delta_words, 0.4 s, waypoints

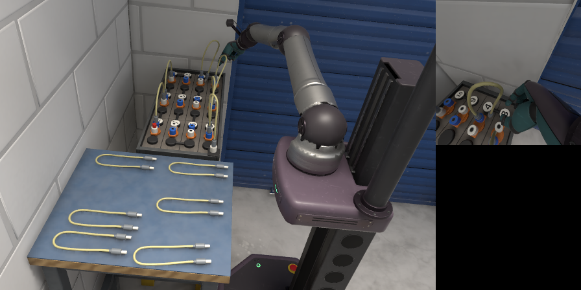R 71 692 1506, -54 83 -11, -1 13 99, 10, tips 15 29 124, 15 65 125, 6 44 75, -10 41 66, -22 39 60. Base. Camera 792, 5 61 79, 100 -9 0

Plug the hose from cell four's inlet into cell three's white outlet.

R left 42 down 60 near 6 tipaway 7 ccw 7 tipleft 2 close 1t500500500i500500500m500500499r500500500l501500500
